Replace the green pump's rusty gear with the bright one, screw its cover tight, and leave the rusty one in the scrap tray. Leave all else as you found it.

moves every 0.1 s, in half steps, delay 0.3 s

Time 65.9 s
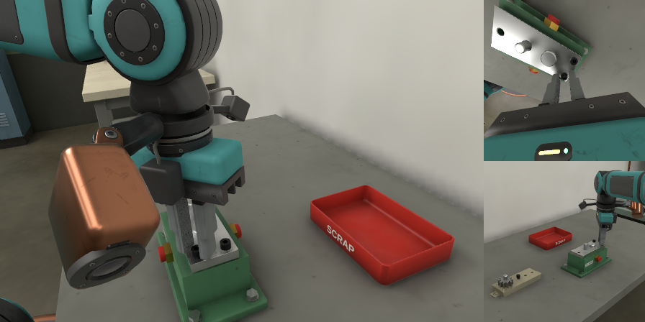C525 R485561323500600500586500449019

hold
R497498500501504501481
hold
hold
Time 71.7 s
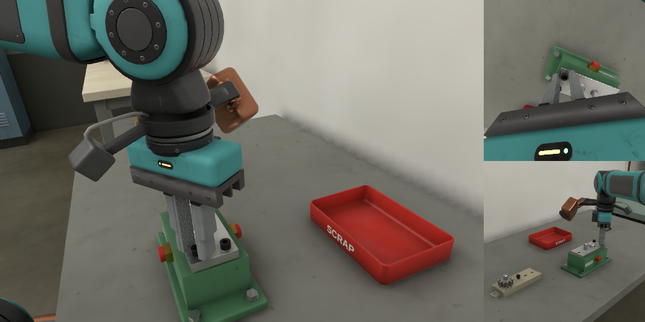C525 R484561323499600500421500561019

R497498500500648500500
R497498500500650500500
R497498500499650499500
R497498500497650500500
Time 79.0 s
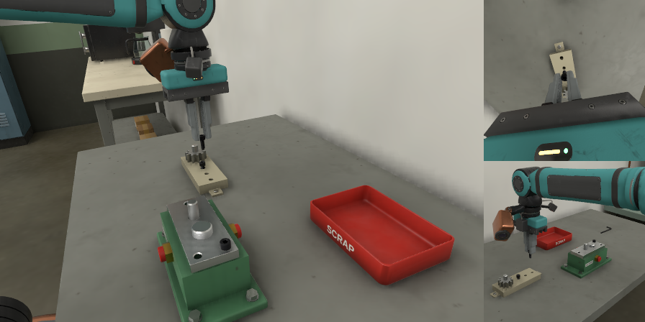C525 R478556400500600499408500461012

hold
hold
R500500500
hold
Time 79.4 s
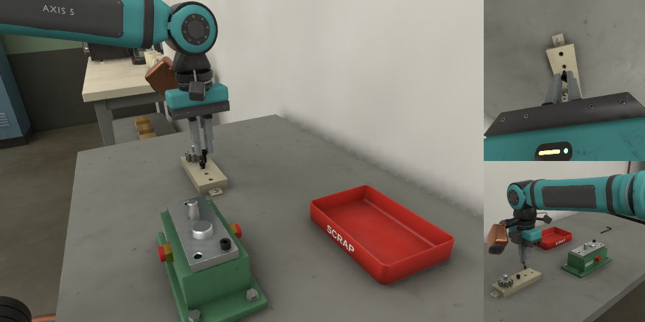C525 R477565403500600500408500461012

hold
R499498499
R499506499
R499518499
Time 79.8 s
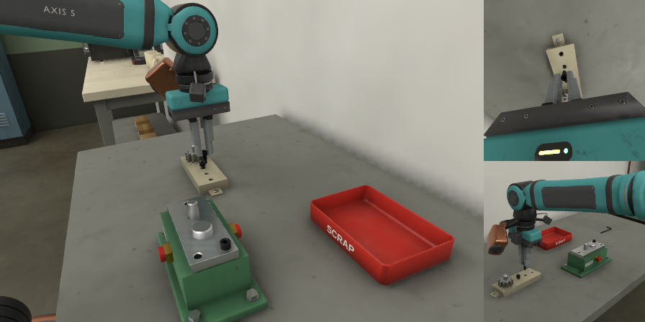C525 R478565403500600500408500461012

R499528499
R499530499
R497528500
R497524500
R497524500
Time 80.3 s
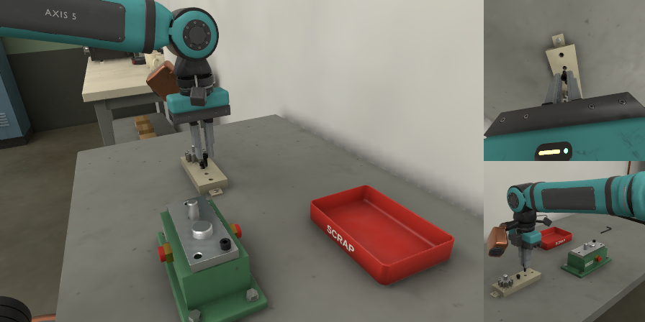C525 R478567403500600500408500461012

R499522499
R499518499
hold
hold
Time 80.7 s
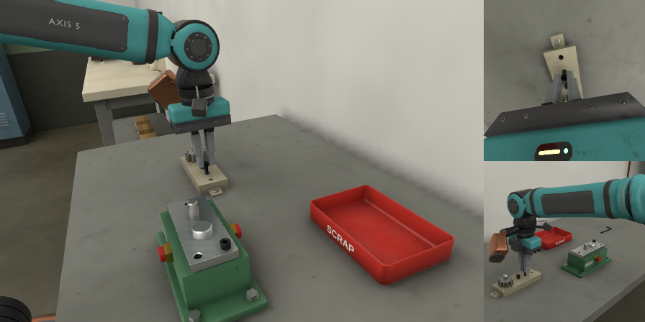C525 R477572403500600500408500461012

hold
R497500500500500500510
R497500500500500500508
hold
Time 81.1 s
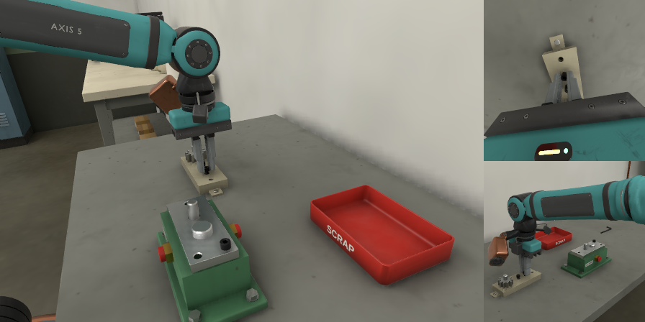C525 R478574403500600500408500461012

R499498499
R499494499500502500500
R499474499500514500500
R499450499500532500500
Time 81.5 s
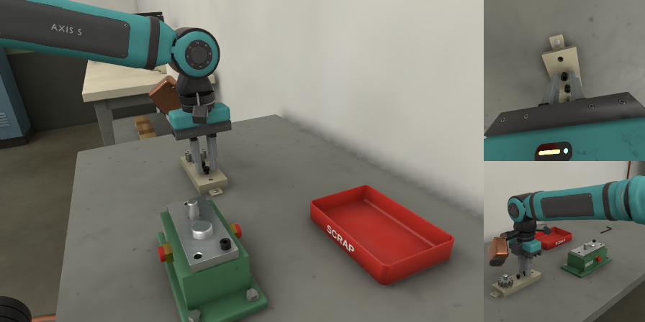C525 R477574403500600500408500461020

R499426499500566500503
R499412499500602500500
R501408489500626500500
R504414475500640500500
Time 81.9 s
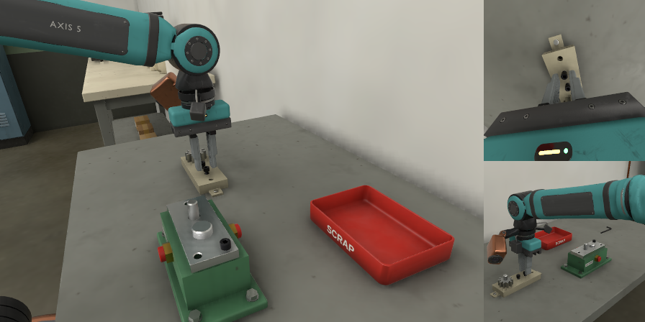C525 R477572403500600500406500467020

R508434452500644500500
R512458430500646500500
R515476414499646499500
R516488407499646499500
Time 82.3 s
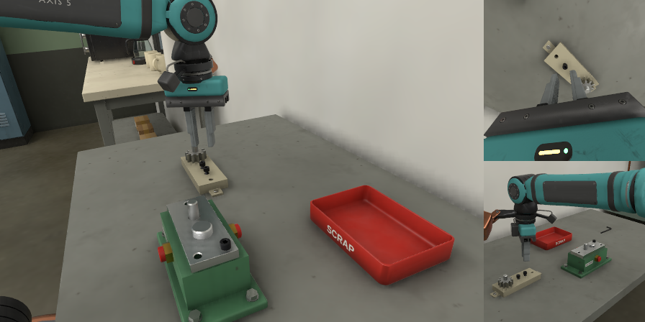C525 R478558402500600500403500525023

R517492405499646499500
R517494405499646499500
R515494403499646499500
R515496403497646500500
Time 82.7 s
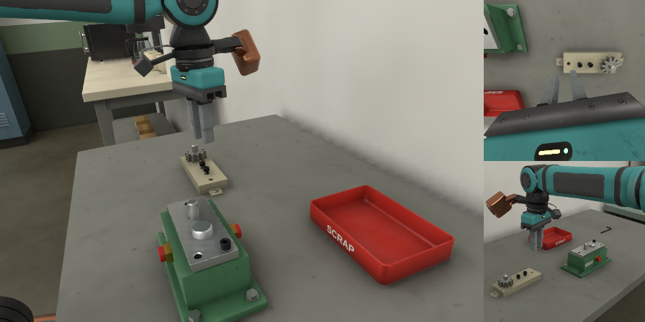C525 R480553390500600501450499586023

R517496402497646500500
R518496403497646500500
R518496403497644500500
R517496405497644500500
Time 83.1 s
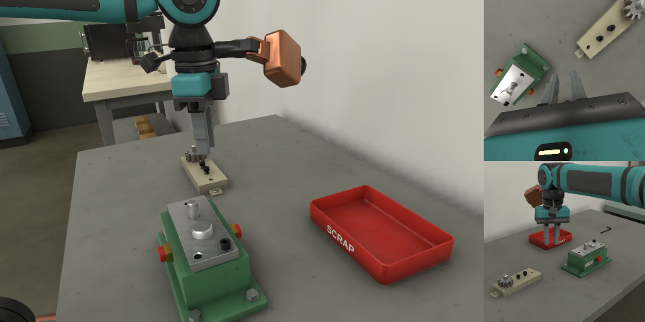C525 R483553376500600501526499597023

R517496405497646500500
R518496403499646499500
R518496403500646500500
R517496402499646501500
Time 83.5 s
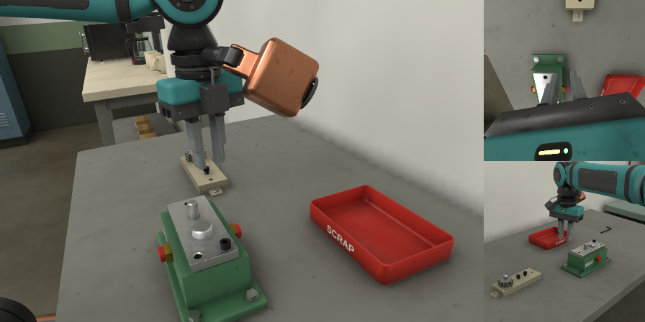C525 R486552361500600500586500550023

R517496402499646501500
R517498405499646501500
R516506407499646501500
R515518417499642501500
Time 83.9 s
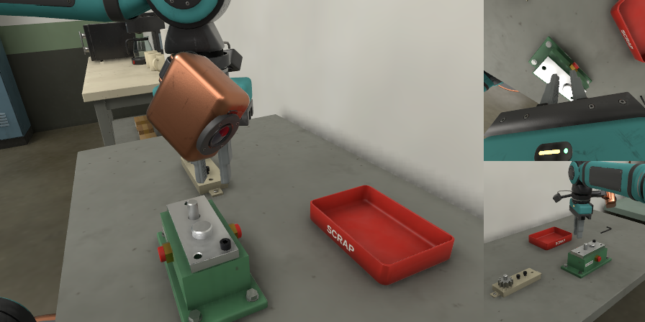C525 R489552346500600501597500474023

R511536437499632501500
R505548461499614501500
R501548480499578501500
R499540493499544499500
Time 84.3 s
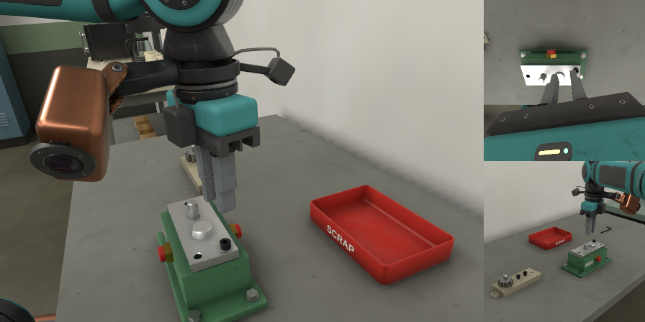C525 R491552332500600501550501414023

hold
R497512500
R497502500500502500500
hold
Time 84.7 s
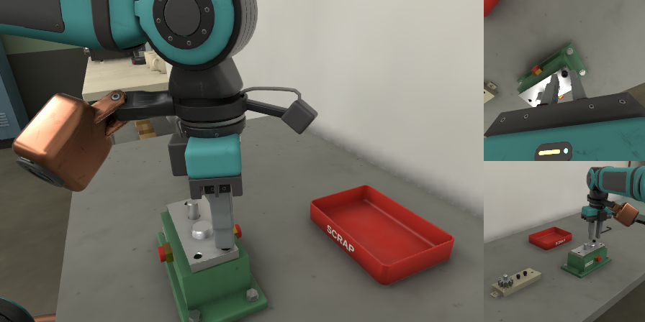C525 R492560327499600500502500400023

hold
hold
R496498501500500500477
hold
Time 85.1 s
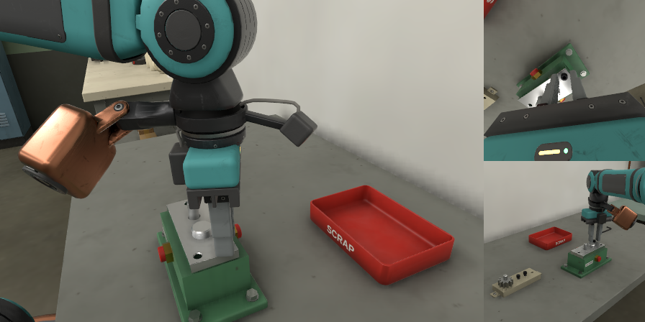C525 R492562326500600500499500400023

hold
R497498500
R497498500500474500500
R497498500500430500500
R499498501500388500500
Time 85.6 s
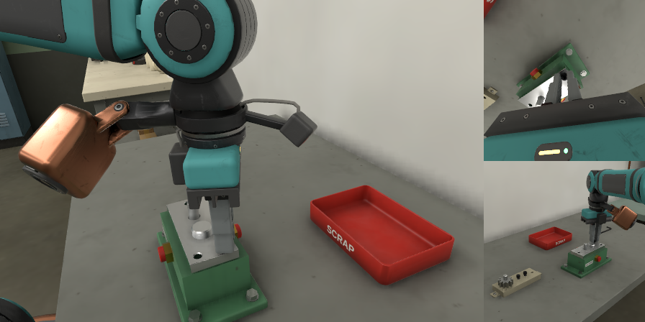C525 R492562327500600500499500400012

R499498501500362500500
R499498501499352499500
R497498500499346499500
R497498500500344497500
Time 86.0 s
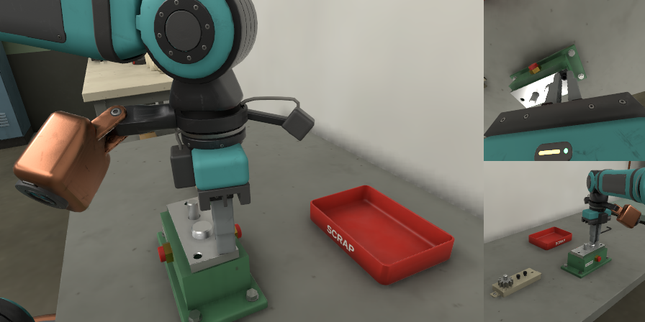C525 R492562327499600500527501404012

R497498500500344497500
R497498500501346499500
R497498500500346500500
R497498500500346500500
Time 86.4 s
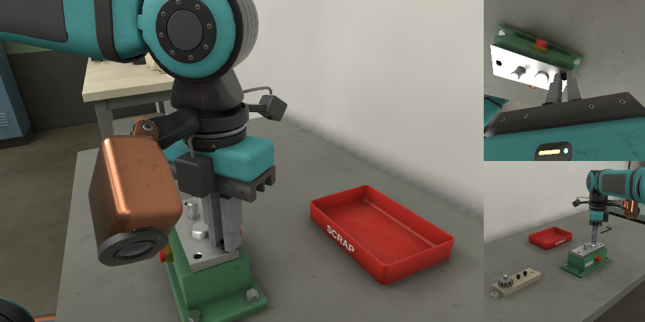C525 R492562327499600500588501453011

R499498501500344497500
R499498501501344499500
R499498501501344499500
R499498501501344499500
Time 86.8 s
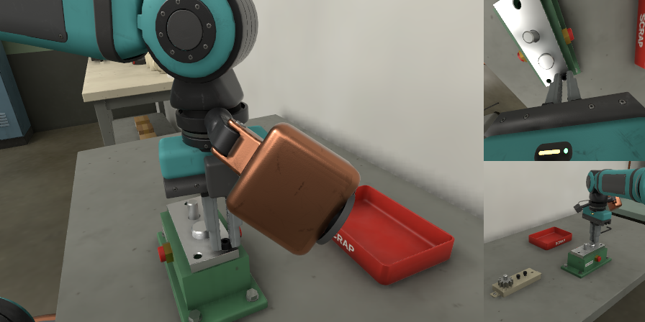C525 R492562327499600500594501534011

R499498501501344499500
R499498501501346499500
R499498501503346500500
R499498501503346500500
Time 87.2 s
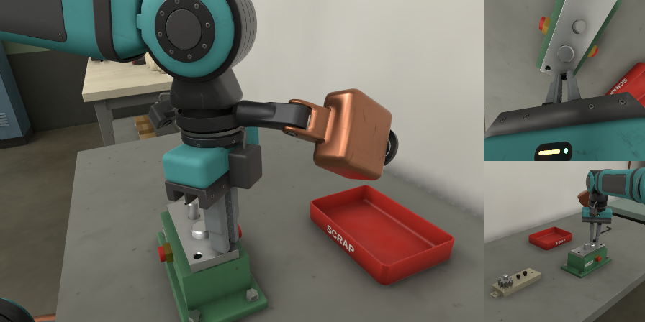C525 R492562327500600499538501593011

R499498501503344500500
R499498501501344501500
R499498501501344501500
R499498501500344500500
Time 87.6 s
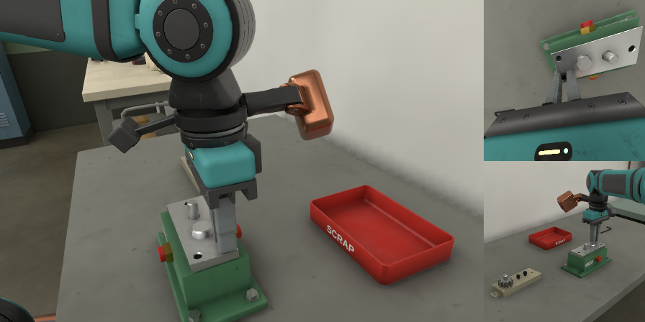C525 R492562327500600499457501590011

R499498501501346501500
R499498501501346501500
R499498501501346501500
R499498501500344500500
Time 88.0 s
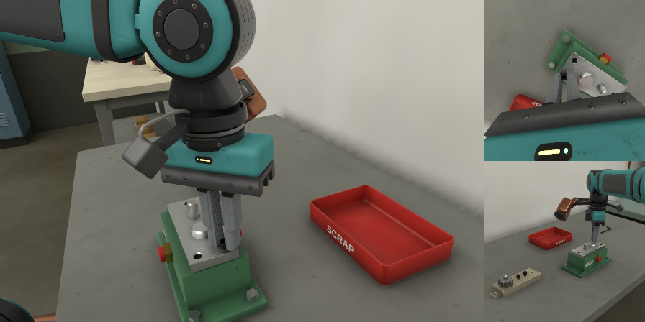C525 R492562327500600500404500528011

R499498501500344500500
R499498501500370500500
R499498501500414500500
hold
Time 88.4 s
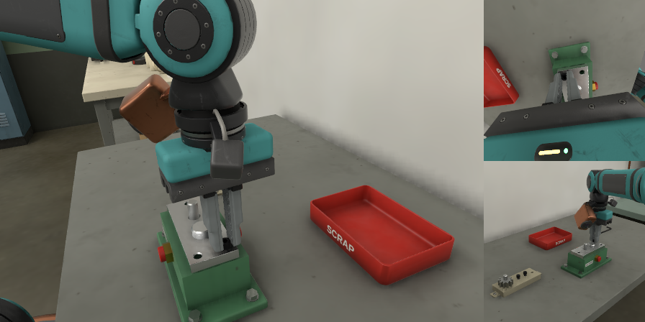C525 R492561327500600500415500448011

hold
hold
hold
hold
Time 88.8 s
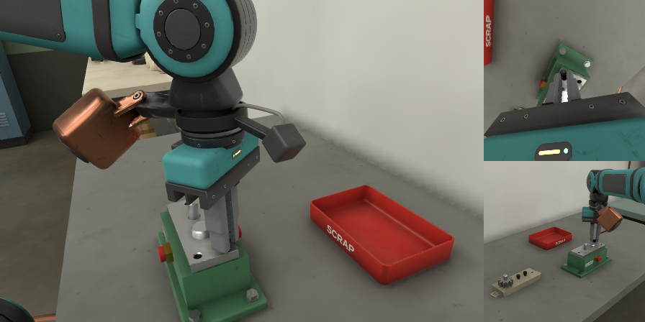C525 R492561327500600500456500410011

R499498501500500500510
R499498501500500500508
hold
hold
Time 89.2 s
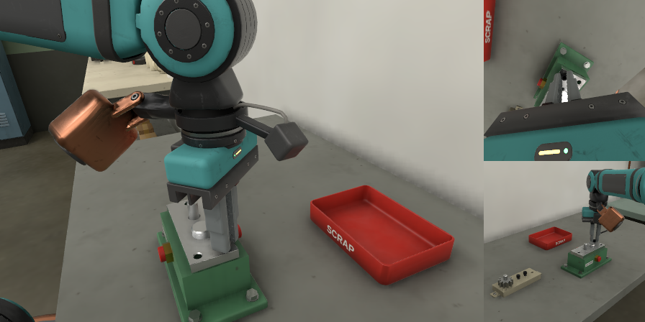C525 R492561327500600500458500409011

R497496500500526500500
R497496500500568500500
R497496500500608500500
R497498500500634500500
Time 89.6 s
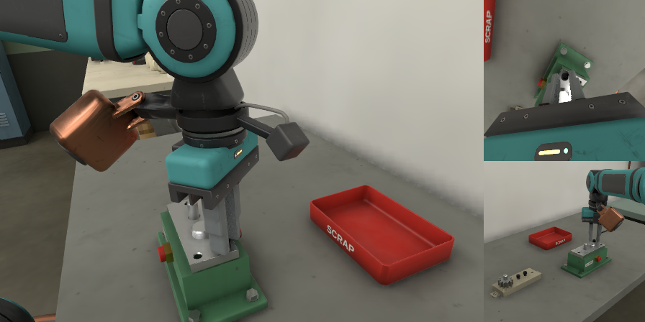C525 R492562327500600500458500409019

R497498500500644500500
R497498500500648497500
R497498500500650497500
R496498501500650497500
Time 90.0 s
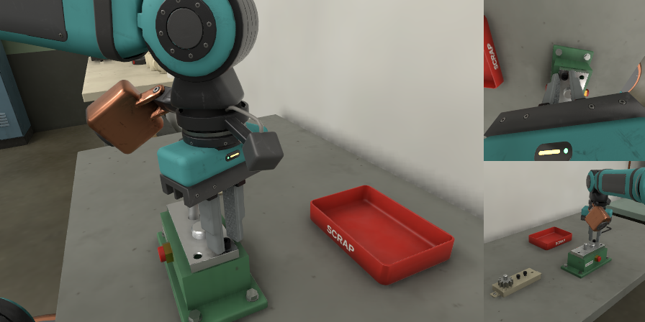C525 R492561327499600500423499436019

R496498501500650500500
R499498501500650500500
R499496501500650500500
R499496501499650499500
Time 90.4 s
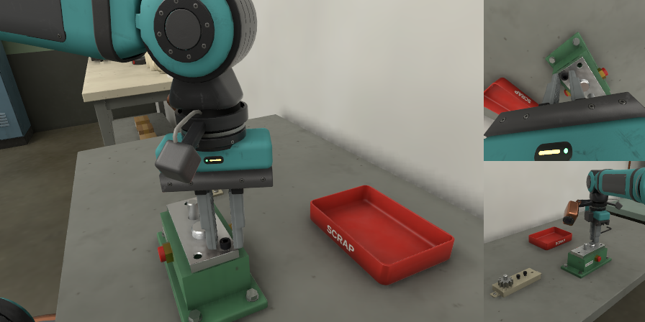C525 R492562327500600500401500511019

R497496500499648499500
R497498500499648499500
R497498500500650497500
R497498500499650499500
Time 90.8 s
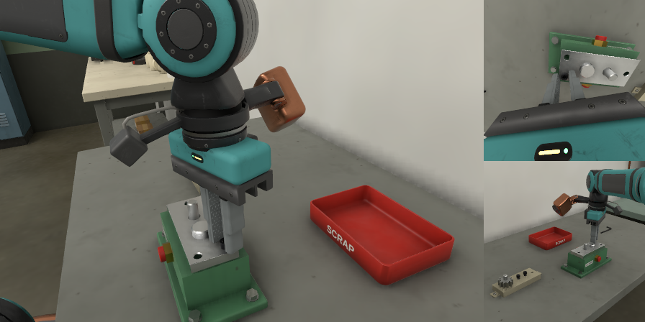C525 R492561327499600500439500580019

R497498500499650499500
R497498500500650500500
R499498501500650500500
R497496503500650500500
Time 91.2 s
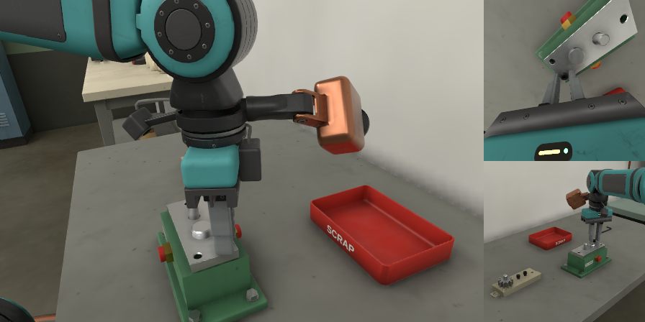C525 R492561327500600500515500599019

R497496503499650501500
R496496501499648501500
R497498500499648501500
R497498500499648501500
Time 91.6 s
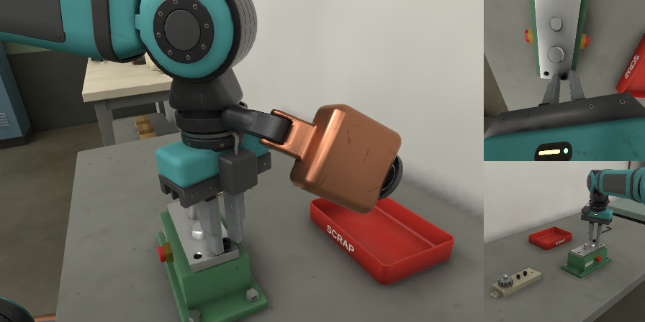C525 R492562327500600501582500557019

R497498500499650501500
R499498501500650500500
R499498501500626500500
R499498501500582500500
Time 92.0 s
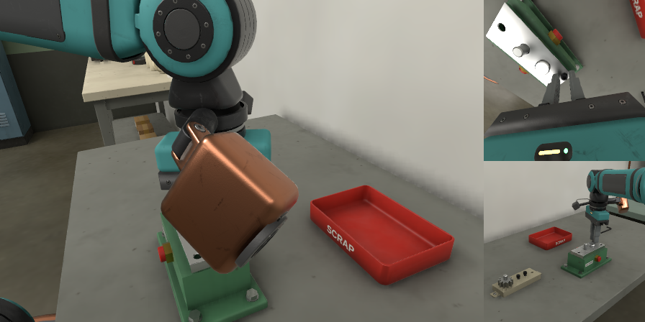C525 R492561327500600500598500481019

R497498500500542500500
hold
R497496500500506500481
hold
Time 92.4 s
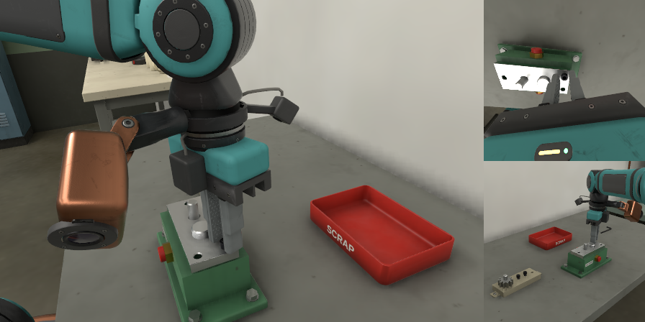C525 R492561327500600500563500422019

hold
hold
R497498500500474500500
R497498500500432500500
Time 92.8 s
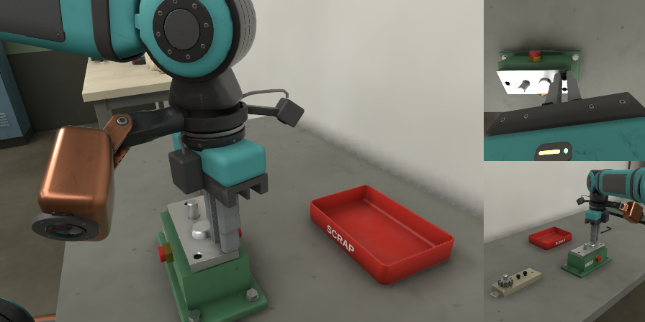C525 R492561327500600500557500418011

R497498500500392500500
R497498500500366500500
R497498500499356499500
R497498500499352499500
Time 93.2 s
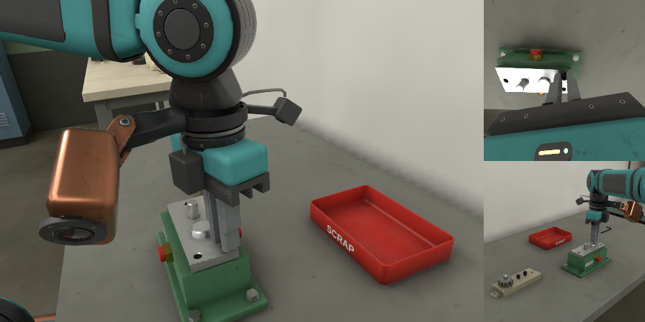C525 R492561327500600500566500425011

R497498500499352499500
R497498500499352499500
R499498501501350499500
R499498501501350499500
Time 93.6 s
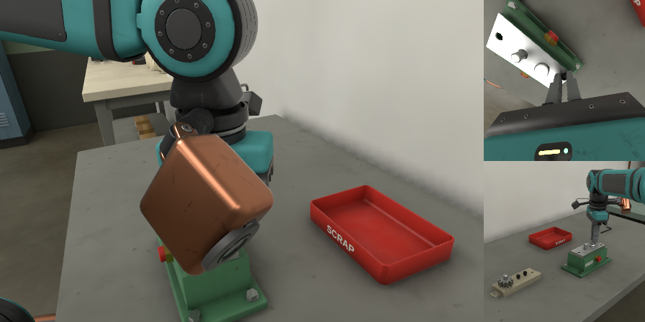C525 R492561327499600500599501489011

R499498501501350499500
R499498501501350499500
R499498501501350499500
R499498501501350499500
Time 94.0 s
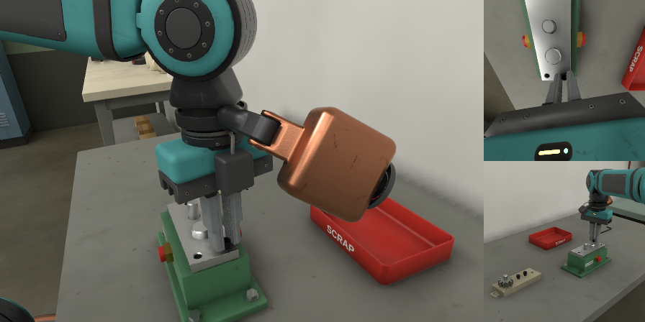C525 R492561327500600500577501564011

R499498501501352499500
R499498501501352499500
R499498501501350501500
R499498501501350501500
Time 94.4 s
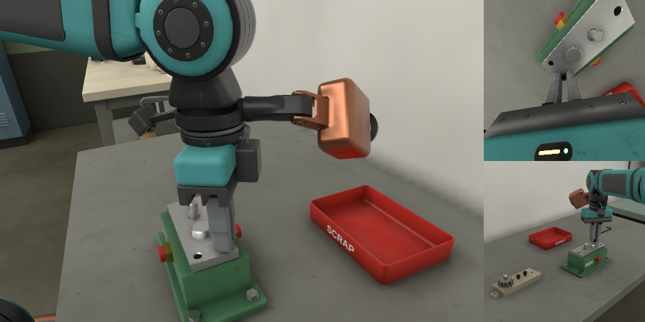C525 R492561327500600499507501600011

R499498501501350501500
R499498501501350501500
R499498501501350501500
R499498501501350501500
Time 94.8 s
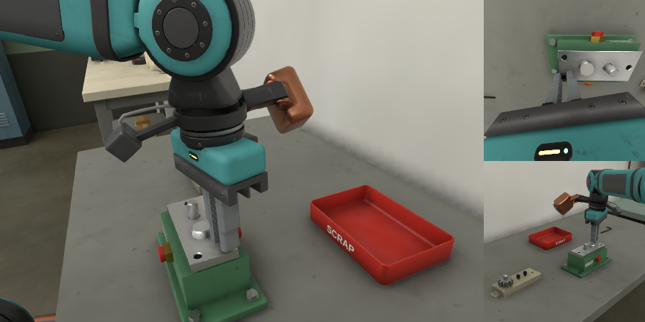C525 R492561327500600499433501574011

R499498501501352501500
R499498501501352501500
R499498501500350500500
R499498501500350500500
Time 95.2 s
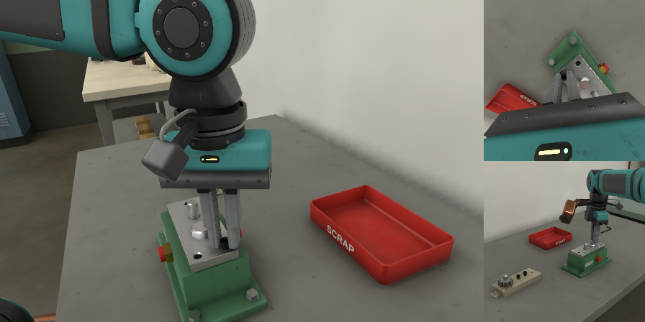C525 R492561327500600500400500503011

R499498501500374500500
R499498501500418500500
hold
R499498501500484500500
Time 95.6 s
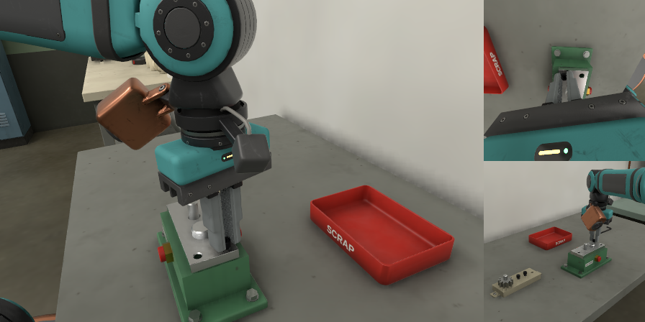C525 R492561327500600500428500430011

hold
hold
hold
hold
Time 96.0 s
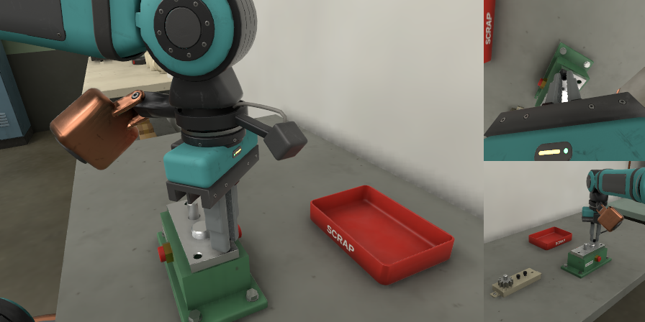C525 R492561327500600500457500410011

R499498501500502500510
R499498501500502500508
hold
hold
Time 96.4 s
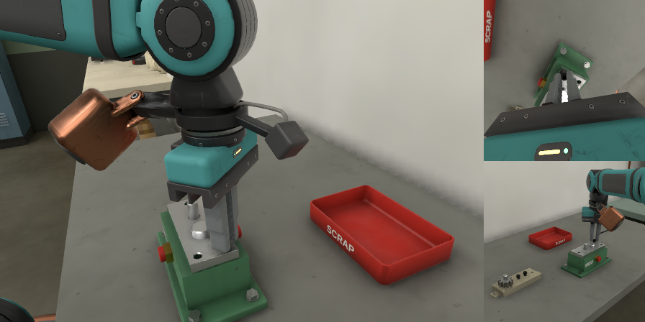C525 R492561327500600500458500409011

R497496500501524499500
R497496500501566499500
R497496500500608500500
R497498500500634500500
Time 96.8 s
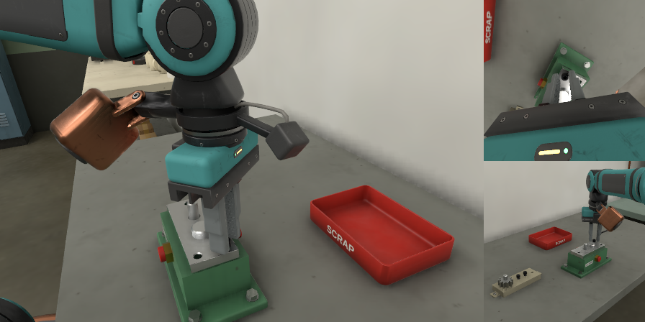C525 R492561327499600500458500409019

R497498500500644500500
R497498500500648500500
R496498501500650500500
R497498500500650500500
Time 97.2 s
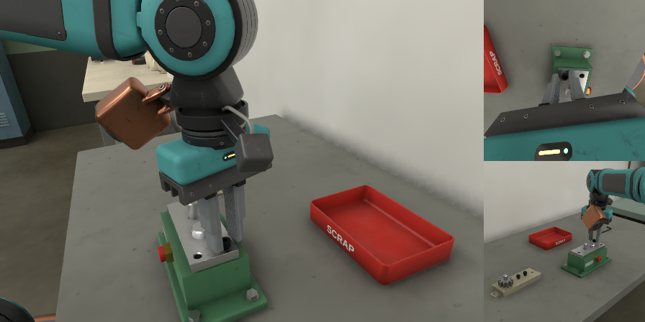C525 R492561327500600500417500444019

R499498501499650499500
R499496501499650499500
R499496501499650499500
R497496500500650497500
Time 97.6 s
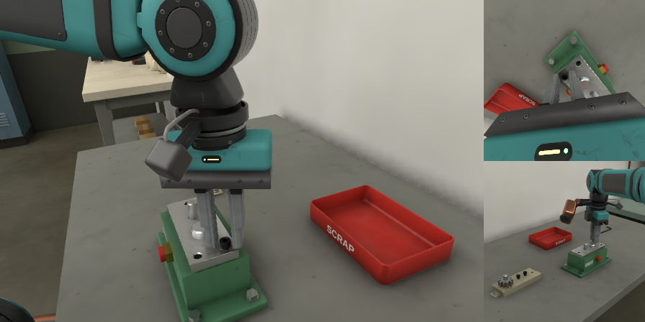C525 R492561327499600500402499521019

R497498500500648497500
R497498500499648499500
R496498501499650499500
R496498501500650500500
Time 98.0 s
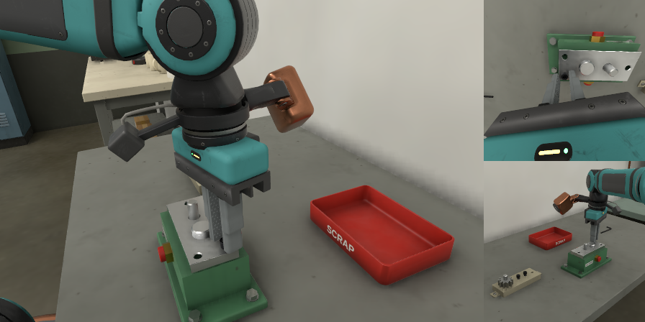C525 R492561327500600500448500585019

R496498501499650499500
R497498500500650500500
R499498501499650499500
R499496501500650500500
